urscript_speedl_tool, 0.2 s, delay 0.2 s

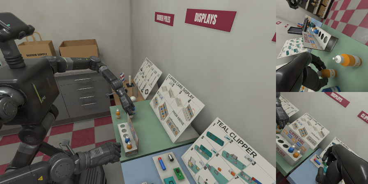R -99 558 362, 39 88 26, 74 -47 48, 9, tips 18 30 107, 18 64 107, 6 44 74, -10 40 66, -21 39 60. L -54 671 786, 44 89 10, -22 0 98, 21, tips 15 -28 124, 24 -64 125, 7 -64 125, -10 -40 62, -21 -39 56. Base. Camera 729, 0 54 84, 100 0 0

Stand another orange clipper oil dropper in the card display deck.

speedl(in_tool([0.000, 0.000, 0.000, 0.00, 0.00, 0.00]), a=5) # right
rq_move(231) # right
set_thumb([0.000, 0.000, 0.000]) # right
set_index([0.000, 0.000, 0.000]) # right
set_middle([0.000, 0.000, 0.000]) # right
set_ring([0.000, 0.000, 0.000]) # right
set_little([0.000, 0.000, 0.000]) # right
speedl(in_tool([0.057, -0.024, -0.158, 0.15, 0.00, 0.30]), a=5) # left
rq_move(239) # left
set_thumb([0.000, 0.000, 0.000]) # left
set_index([0.000, 0.000, 0.000]) # left
set_middle([0.000, 0.000, 0.000]) # left
set_ring([0.000, -0.002, -0.008]) # left
set_little([-0.001, 0.000, -0.006]) # left
set_base([0.000, 0.000, 0.00])
